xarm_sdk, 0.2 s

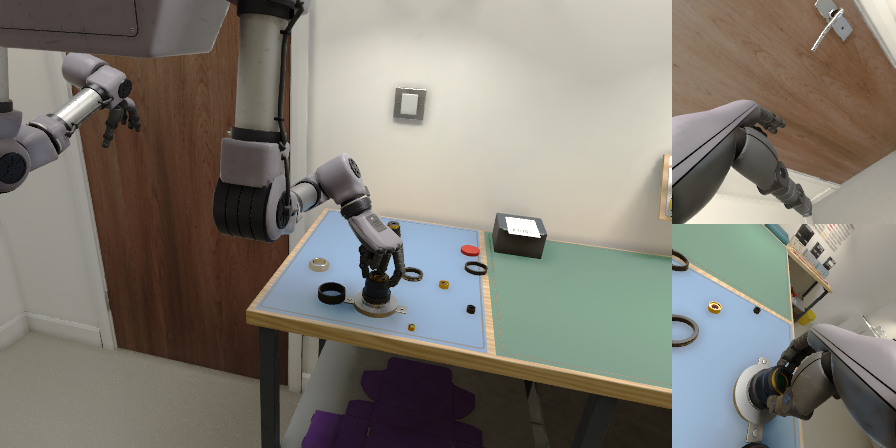R 233 -374 70, -7 0 -100, -35 -94 2, 40, tips 14 16 124, 23 71 126, 5 71 125, -12 43 56, -28 40 50. L 419 353 252, 17 30 -94, -98 -2 -18, 96, tips 15 12 123, 26 -105 124, 5 -106 125, -16 -106 122, -40 -102 103. Base. Camera -592 -474 544, 89 21 -40, 25 -97 5
right.set_servo_cartesian([233.1, -374.2, 70.0, 178.8, 4.0, -20.3])
right.set_gripper_position(352)
right.move_thumb(14.3, 16.3, 124.2)
right.move_index(22.6, 70.7, 125.5)
right.move_middle(5.0, 71.2, 125.4)
right.move_ring(-11.8, 42.8, 56.0)
right.move_little(-27.8, 40.2, 50.4)
left.set_servo_cartesian([418.9, 352.8, 251.8, -169.1, 16.9, -85.7])
left.set_gripper_position(850)
left.move_thumb(15.0, 12.0, 123.1)
left.move_index(25.9, -105.4, 124.4)
left.move_middle(5.0, -106.2, 125.3)
left.move_ring(-16.1, -106.3, 121.7)
left.move_little(-39.7, -102.0, 103.2)
base.move(0.0, 0.0, 0.0)

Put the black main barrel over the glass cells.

right.set_servo_cartesian([232.5, -373.4, 69.0, 178.8, 4.0, -19.8])
right.set_gripper_position(221)
right.move_thumb(15.3, 20.3, 124.2)
right.move_index(22.6, 68.7, 125.5)
right.move_middle(5.0, 68.2, 124.4)
right.move_ring(-11.7, 42.9, 56.0)
right.move_little(-27.4, 39.8, 50.8)
left.set_servo_cartesian([418.9, 353.3, 252.0, -169.1, 16.9, -85.7])
base.move(0.0, 0.1, 0.0)
